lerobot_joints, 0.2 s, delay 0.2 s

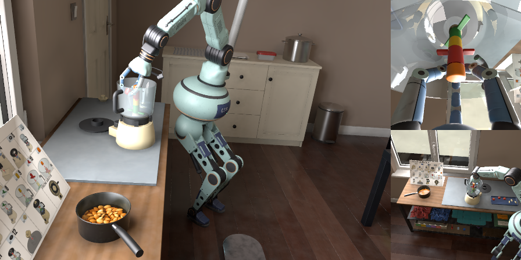R joints 89 36 85 -12 43 -2, -77 -642 247, -31 -29 -91, 25 -94 22, 24, tips 0 -20 146, 18 10 147, -17 10 146. Torso joints 206. Base. Camera 931 -1665 694, -50 77 -39, 82 57 9
{"j1.pos": 88.7, "j2.pos": 36.3, "j3.pos": 84.7, "j4.pos": -12.4, "j5.pos": 42.6, "j6.pos": -1.8, "grip.pos": 17, "thumb_x.pos": 0.0, "thumb_y.pos": -19.7, "thumb_z.pos": 146.3, "index_x.pos": 17.6, "index_y.pos": 10.2, "index_z.pos": 146.5, "middle_x.pos": -17.0, "middle_y.pos": 10.1, "middle_z.pos": 146.5, "t1.pos": 206.5, "forward.pos": 0.0, "left.pos": 0.0, "turn_left.pos": 0.0}

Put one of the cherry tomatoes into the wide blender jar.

{"j1.pos": 88.7, "j2.pos": 36.4, "j3.pos": 85.1, "j4.pos": -12.4, "j5.pos": 42.1, "j6.pos": -1.8, "grip.pos": 6, "thumb_x.pos": 0.0, "thumb_y.pos": -16.7, "thumb_z.pos": 145.2, "index_x.pos": 13.6, "index_y.pos": 8.2, "index_z.pos": 144.5, "middle_x.pos": -13.0, "middle_y.pos": 7.1, "middle_z.pos": 144.5, "t1.pos": 206.5, "forward.pos": 0.0, "left.pos": 0.0, "turn_left.pos": 0.0}
